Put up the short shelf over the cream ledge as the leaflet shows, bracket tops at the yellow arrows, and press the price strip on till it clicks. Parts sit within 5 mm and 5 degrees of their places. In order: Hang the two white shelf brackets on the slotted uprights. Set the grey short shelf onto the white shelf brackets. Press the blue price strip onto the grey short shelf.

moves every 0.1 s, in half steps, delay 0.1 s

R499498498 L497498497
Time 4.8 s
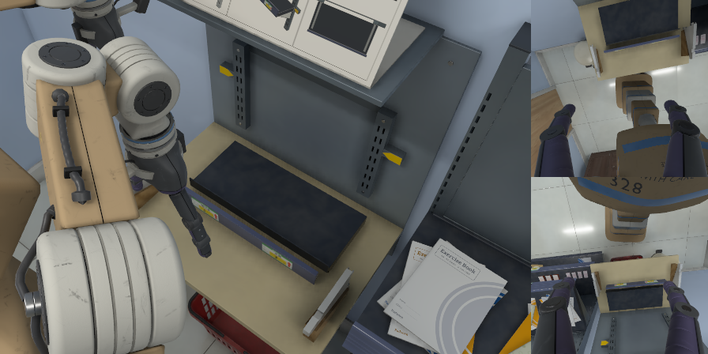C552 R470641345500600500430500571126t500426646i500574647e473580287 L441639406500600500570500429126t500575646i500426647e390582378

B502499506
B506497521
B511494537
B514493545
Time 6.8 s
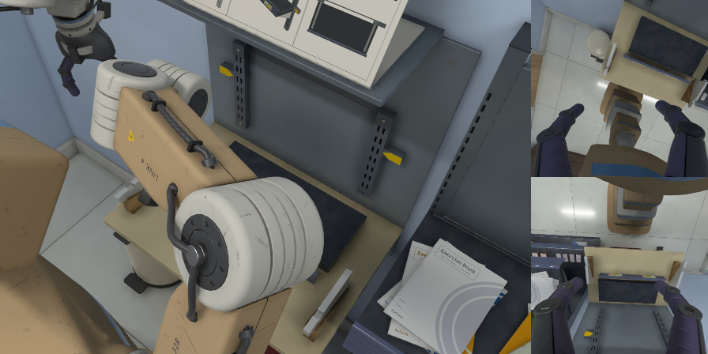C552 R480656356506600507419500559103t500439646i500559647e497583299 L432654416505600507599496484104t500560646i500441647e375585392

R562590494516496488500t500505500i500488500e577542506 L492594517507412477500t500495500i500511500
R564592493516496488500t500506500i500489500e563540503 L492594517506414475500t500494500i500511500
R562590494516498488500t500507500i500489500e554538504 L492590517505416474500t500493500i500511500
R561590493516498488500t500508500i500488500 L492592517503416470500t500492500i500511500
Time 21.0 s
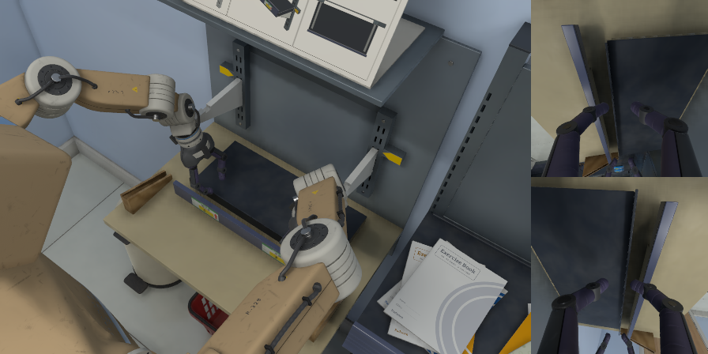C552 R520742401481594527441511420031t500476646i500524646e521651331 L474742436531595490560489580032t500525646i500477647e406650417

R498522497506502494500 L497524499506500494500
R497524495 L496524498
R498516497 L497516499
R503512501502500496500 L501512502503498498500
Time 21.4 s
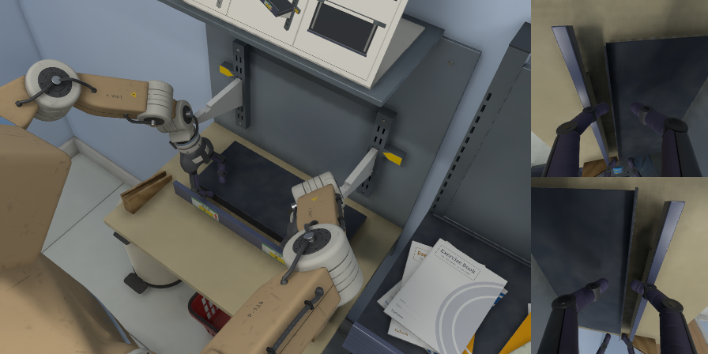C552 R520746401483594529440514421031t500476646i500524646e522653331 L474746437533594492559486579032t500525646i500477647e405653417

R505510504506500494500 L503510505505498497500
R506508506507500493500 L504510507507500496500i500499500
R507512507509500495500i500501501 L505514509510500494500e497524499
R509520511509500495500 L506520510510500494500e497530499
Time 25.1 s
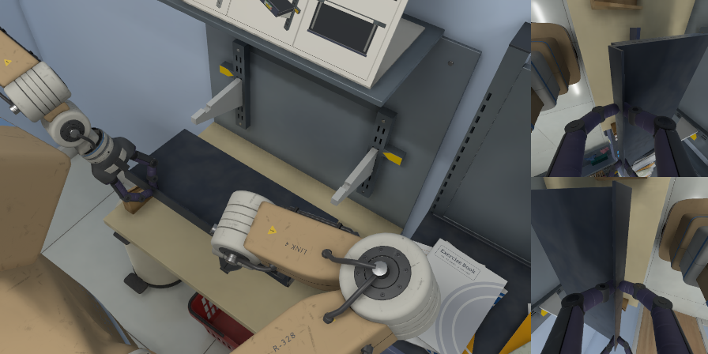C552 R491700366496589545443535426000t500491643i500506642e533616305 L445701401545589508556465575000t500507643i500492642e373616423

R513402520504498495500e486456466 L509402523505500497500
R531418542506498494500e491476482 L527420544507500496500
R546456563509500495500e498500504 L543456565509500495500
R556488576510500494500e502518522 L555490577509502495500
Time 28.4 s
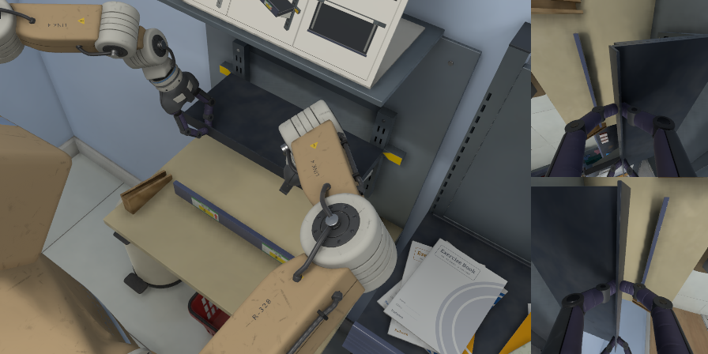C552 R518697405492591540443528423000t500492642i500507642e525623321 L472697440541591504557471577000t500506642i500492643e389622421

R491450482501500502500t500490501i500511501 L489450486500500500500t500512501i500489501
R482458464500500504500t500488503i500514503 L472456470496500500500t500515503i500485503
R473474441498498508500t500489503 L457472454492502498500i500489503
R465496421498498513500i500508502 L442494440489502497500t500507502
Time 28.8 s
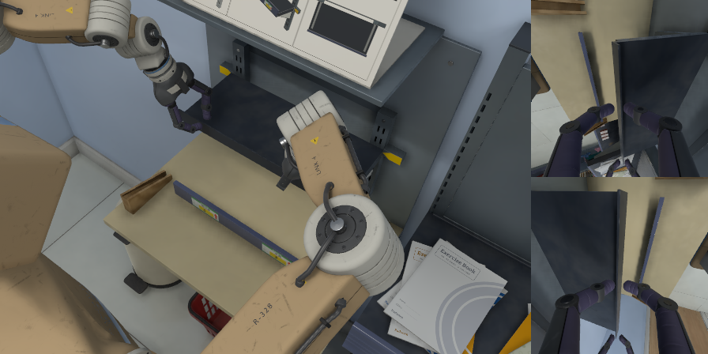C552 R517688401491591541442529424016t500483643i500516644e526618317 L469689437542591503557472577018t500517644i500482644e386618421

R469524416498498515500t500496501i500504501 L439522439485502498500i500498501
R483554423497496518500e549538446 L446552454482504497500t500502501e446536524
R502578447497496518500i500502501e541552460 L462578477482504497500
R515594467497498518500e535566476 L476592496482504497500t500501500
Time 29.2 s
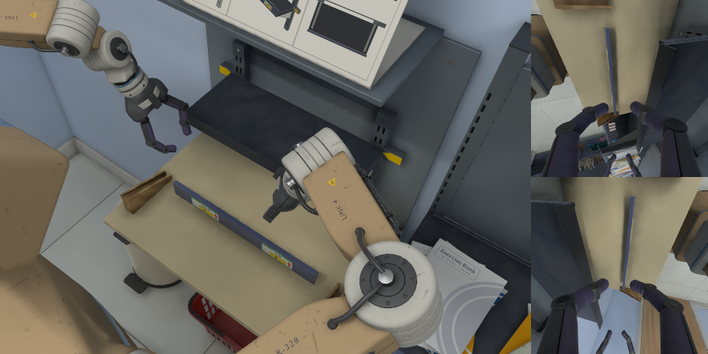C552 R511693385481589540441522422031t500476645i500523646e537621304 L457693425544590493557478579031t500524646i500476646e372621425

R523598481499498517500e526572489 L486596508483504496500
R526598484501498516500e517568494 L488598512485502498500
R524592490500498514500 L491592512486502497500
R521582499500498512500 L498582515491502496500
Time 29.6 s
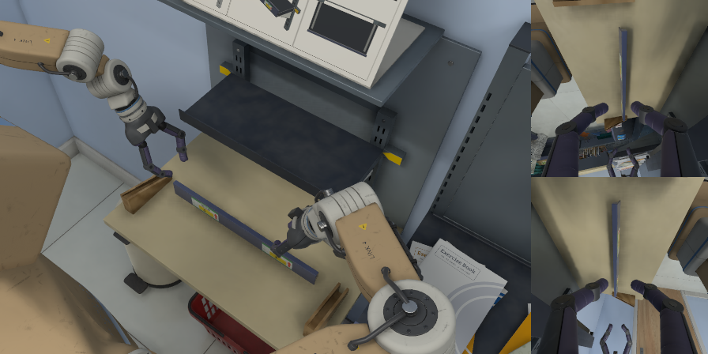C552 R515715380469587539440514421032t500475646i500524646e543636300 L454715426545587481559487580032t500525646i500476646e369635430

R518574510501498509500 L505574520493500497500
R519570516501500506500 L512570523493500497500
R517560520500500504500 L514560519
R512544516 L512544516497500499500
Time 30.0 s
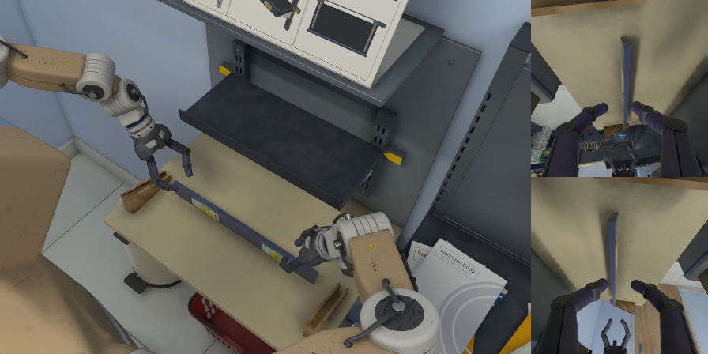C552 R520732382461584538440509420032t500475646i500525646e542648304 L455733430546585474560492580033t500525646i500476646e374648430

R508528509 L507528512
R503516505 L503516505
R501506502 L500508500
hold
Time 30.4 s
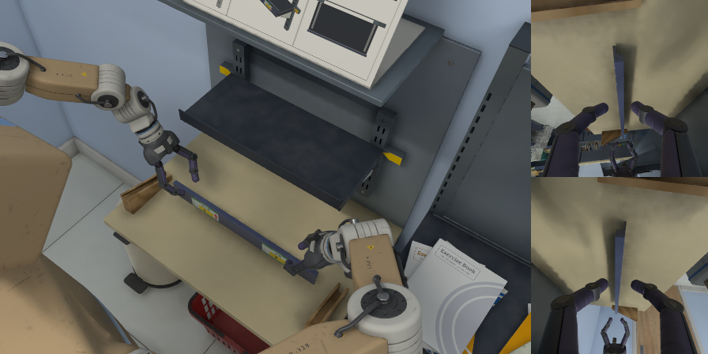C552 R522740385460584538440508420032t500475646i500525646e540653309 L457740433546584472560493580033t500525646i500476646e379653429

R499498498
R499498498501500502500
hold
hold
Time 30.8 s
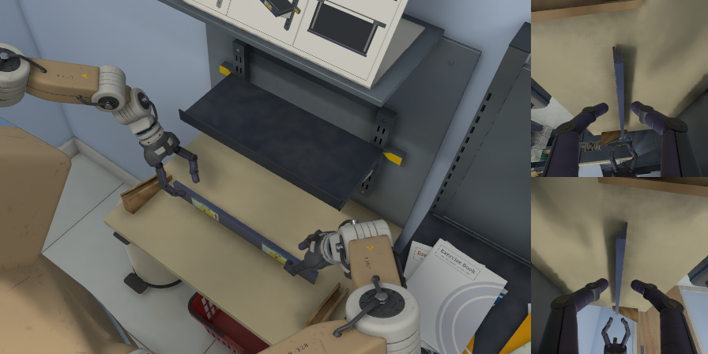C552 R522741385460583538440508420032t500475646i500525646e540654309 L457741433547584473560493580033t500525646i500476646e379653429

L499496498
hold
L500496500
hold
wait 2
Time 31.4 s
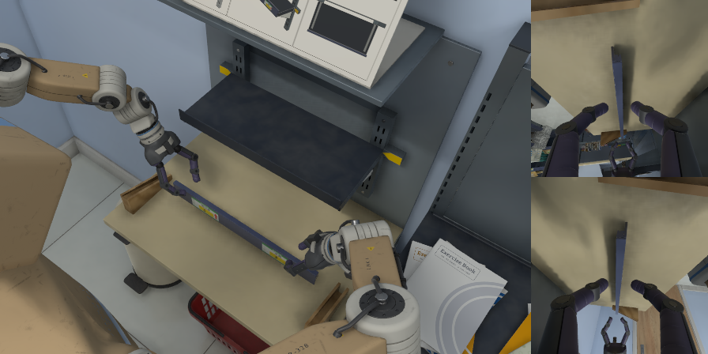C552 R522741385460583538440508420032t500475646i500525646e540654309 L458741434547584473560493580033t500525646i500476646e380653429

R499512498499500498500 L501514497499500498500
R500530500497502499500 L502530499
R500532500 L503532501499500498500
R500526500500500500500t500505500i500494500 L502528499t500494500i500505500
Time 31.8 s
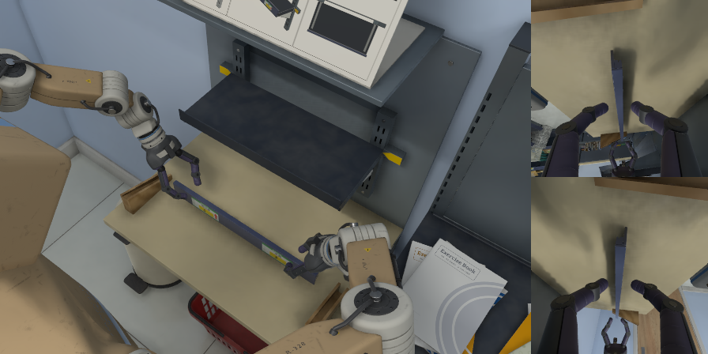C552 R522746385460584537440507420032t500475646i500525646e539656310 L458745434547584472560493580033t500525646i500476646e381656429

R499524498t500511500i500488500 L498524497t500488500i500511500
R498520497 L498520497t500488500i500511500
R498512497t500502500i500498499 L499512498t500498500i500502500
Rt500510496i500484493 Lt500490496i500516494
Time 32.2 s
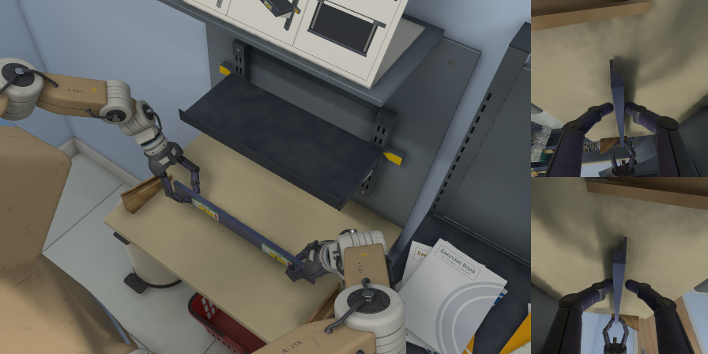C552 R522751385460584537440507420013t500485646i500515647e537660312 L458751434547583472560493580013t500514646i500485646e383661427

Rt500523488i500466481 Lt500476487i500534480
Rt500528485i500461476 L496496498t500470483i500541473
Rt500535476i500454462 Lt500464475i500548460
Rt500535476
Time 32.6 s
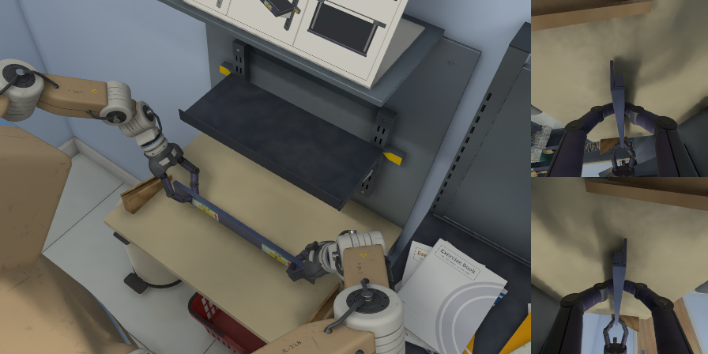C552 R522751386460584537440507420005t500488644i500510644e537661312 L458751434548583472560493580006t500511644i500489645e383661427

Lt500466476
hold
hold
R498472497 L497472499
R498448497 L497448499
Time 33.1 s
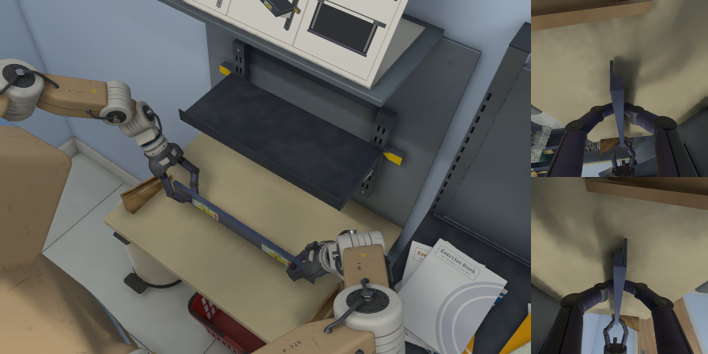C552 R522751386460584537440507420005t500488644i500510644e537661312 L458751434547583472560493580005t500510644i500489645e383661427

R500436496 L496436498
R500432496 L498430497
R495430491 L493430493
R489424486 L487424487
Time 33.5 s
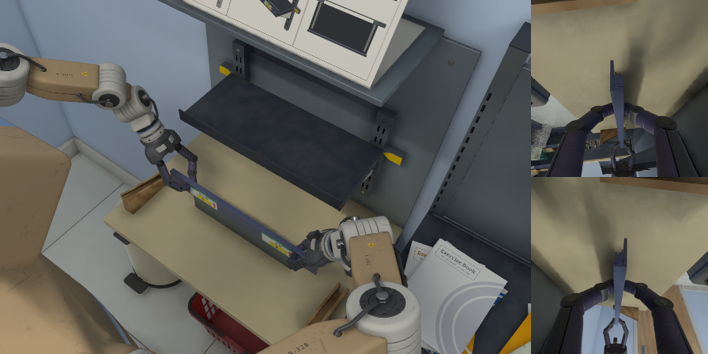C552 R522737385461584538440507420005t500488644i500510644e540653309 L458737433548583472560492580005t500510644i500489645e379653429

R484418477e510448475 L482416478e473444505
R481408474 L480406475
R485404479 L482402478
R490400487 L487398487
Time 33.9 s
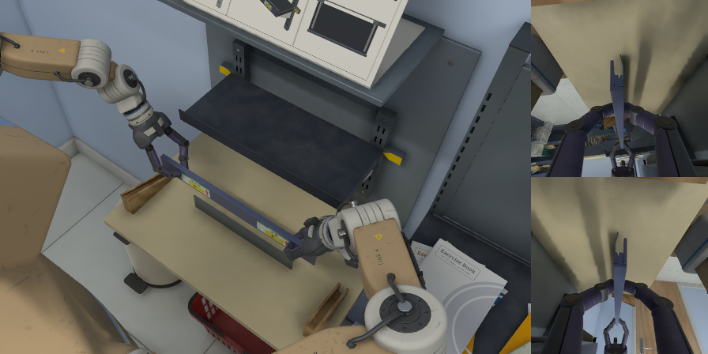C552 R519719381461584538440508421005t500488644i500510644e543641302 L455719429548583473560492580005t500510644i500489645e372641430

R497398495 L495398496
R500400500 L499400503
R504406507 L504406510
R511418514 L509418515
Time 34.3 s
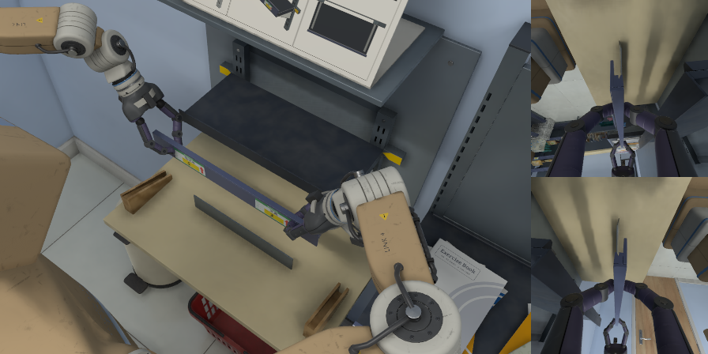C552 R519697381461584538440508420005t500488644i500510644e542630298 L455698429548583472560492580005t500510644i500489645e368630429

R522448529 L520448528
R532474541 L528474541
R531494539 L530492540
R524500532 L523498533
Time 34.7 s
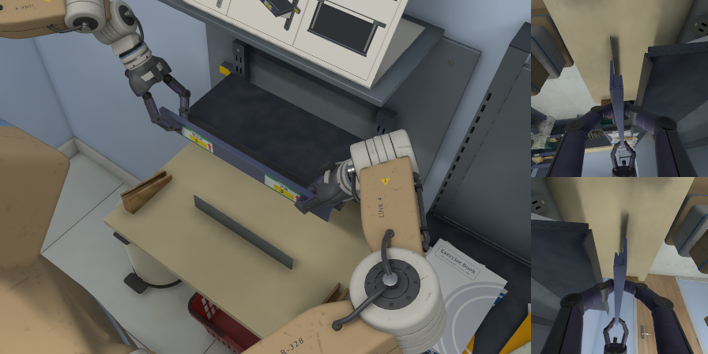C552 R524688389460584537440507420005t500488644i500510644e537624305 L460689436547583472560493580005t500510644i500489645e375624426

R514500519502500499500 L513500520
R508498509 L506498510
hold
L497498499
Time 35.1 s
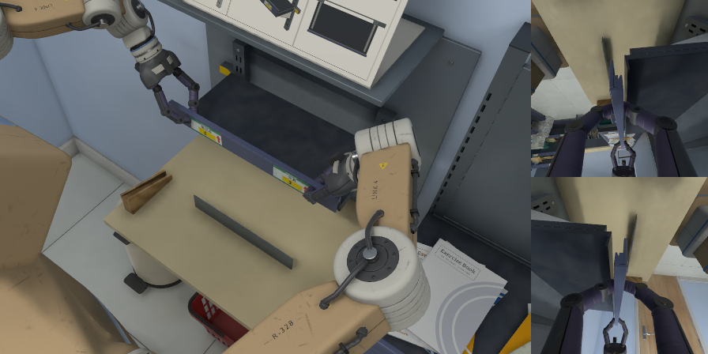C552 R527689393460584537440507420005t500489644i500510644e534624311 L463689441548583472560493580005t500510644i500489645e383625424

hold
hold
R504502502498500501500 L502502503498500501500
R510506508497500502500 L506504510
R513508513497500502500 L507506512498498504500
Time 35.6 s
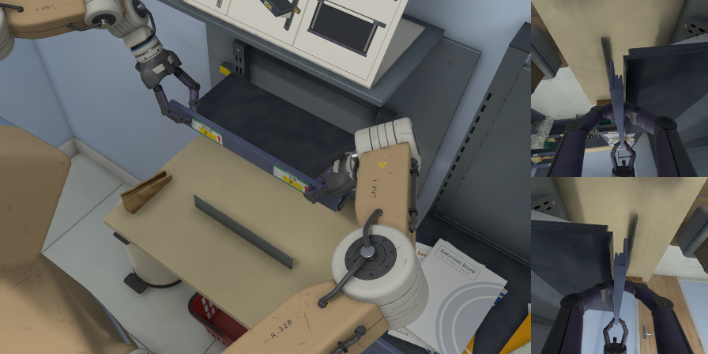C552 R528689394460584537440507420005t500489644i500510644e533625313 L464689441547583471560493580005t500510644i500489645e384625424

R510506513497500502500 L506506510498498504500
R505508504 L503508505
R499512498 L497512499
R498514497 L496514498
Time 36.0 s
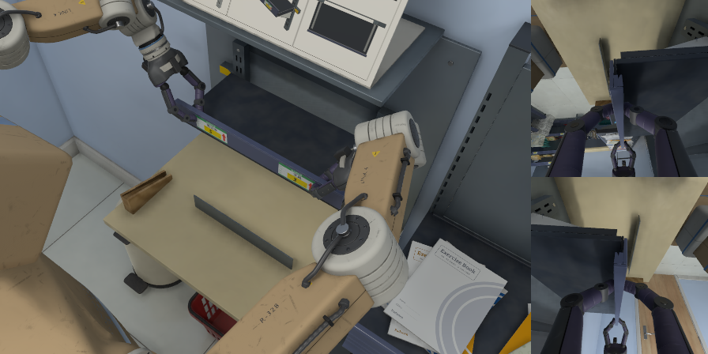C552 R530691397458584535441504420005t500489644i500510644e529627319 L466691444546584470560496580005t500510644i500489645e391627422

R498514497 L496514498
L496508498
hold
R499498494
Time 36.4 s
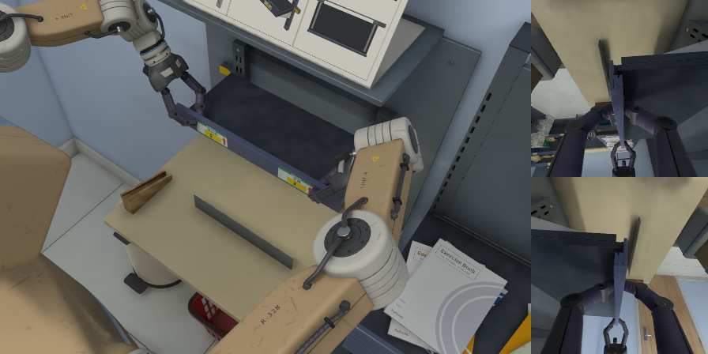C552 R530694397458584535440504420005t500489644i500510644e529628320 L466694444546584470560496580005t500510644i500489645e390628423

hold
hold
R498502497 L496504498
R497508495 L496508498
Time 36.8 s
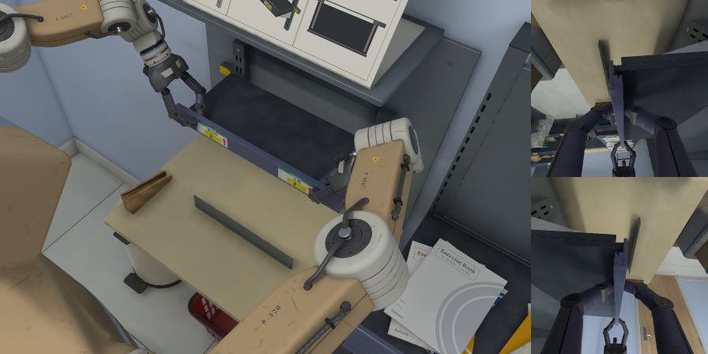C552 R530694397458584535440504420005t500489644i500510644e530628319 L466694444546584470560496580005t500510644i500489645e390628423

R497512495 L496510498
R498510497 L496510498
R498510497 L496510498
R498514497 L496512498
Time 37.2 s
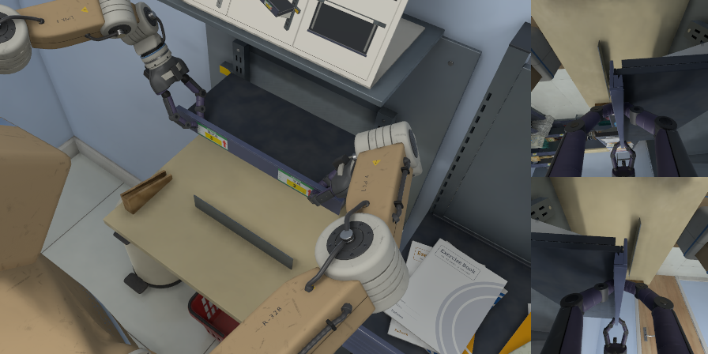C552 R530696397458584535440504420005t500489644i500510644e530630319 L466696444546584470560496580005t500510644i500489645e390630423

L496512498
R498510497
R498506497 L496506498
R498500497 L496500498
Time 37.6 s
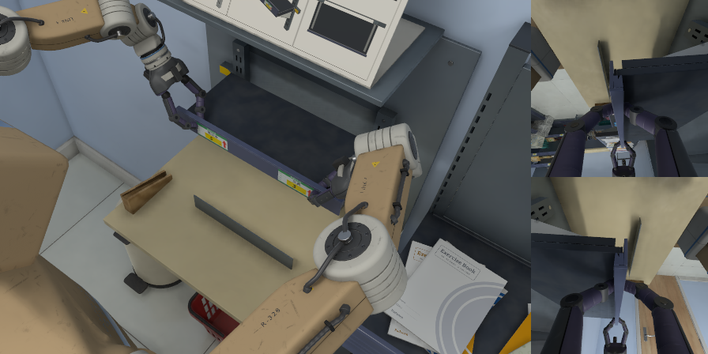C552 R530697396458584536441504420004t500489644i500510644e530630320 L466697444546583470560495580005t500510644i500489645e391630423

R498496497 L496496498
R498492497 L496492498
hold
hold
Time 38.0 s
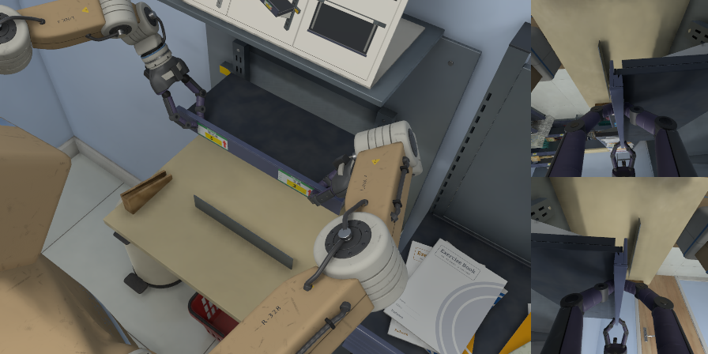C552 R530696397458584535440504420005t500489644i500510644e530630320 L466696444546584470560496580005t500510644i500489645e391630423

L495492496
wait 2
R497496495 L495496496
Rt500526485i500462474 Lt500474484i500540472
Rt500510496i500485494 L495496496t500491496i500516494
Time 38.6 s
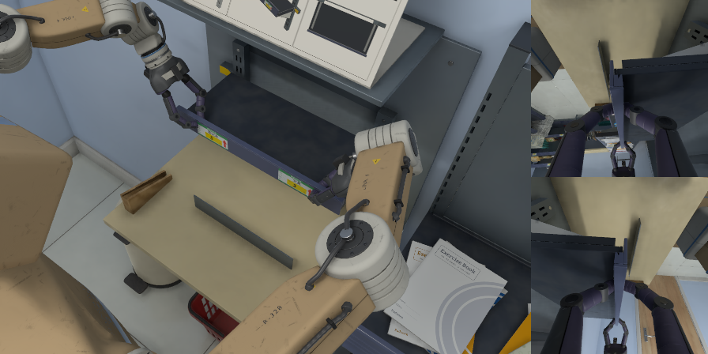C552 R530696397458584535440504420005t500489644i500510644e530629319 L466696444546584470560496580005t500510644i500489645e390629423

R497496495t500499500i500501500 Lt500501500i500499500
Rt500497500i500502500 Lt500503500i500497500
hold
Rt500500499
